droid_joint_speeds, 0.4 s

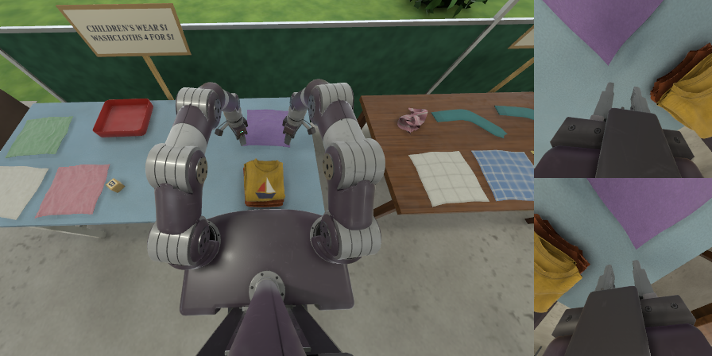R joints -5 48 30 60 5 42 -56, 544 -129 114, -1 6 -100, 84 -54 -4, 35. L joints -8 51 27 59 5 43 -55, 549 105 110, -2 -6 -100, -86 -51 5, 33. Torso joints 746. Base. Camera 3 -2 840, 42 -1 -91, -3 -100 0

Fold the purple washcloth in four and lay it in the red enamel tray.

[-0.02, 0.50, -0.27, -0.47, -0.12, 0.24, -0.43, 0.66, -0.04, 0.54, -0.30, -0.52, -0.13, 0.29, -0.50, 0.65, 0.000, 0.000, 0.000, 0.000]
